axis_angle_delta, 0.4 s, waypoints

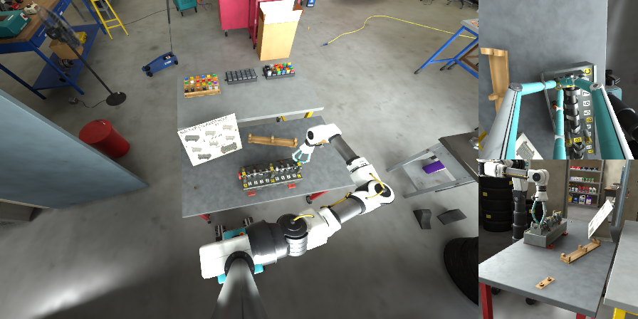R 434 -522 181, 0 0 -100, -74 67 0, 12, tips 0 -12 198, 13 2 200, -8 9 199. Base. Camera 42 -27 1141, 45 -10 -89, -23 -97 -1

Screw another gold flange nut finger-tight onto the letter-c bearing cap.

position: -0.1 -0.1 -0.1; rotation: 0.00 0.00 -1.00 22.1; gripper: 1.0; thumb: 0.0 1.6 -0.6; index: -3.0 -0.4 -1.1; middle: 1.4 -2.2 -0.9
base: 0.0 0.0 0.0
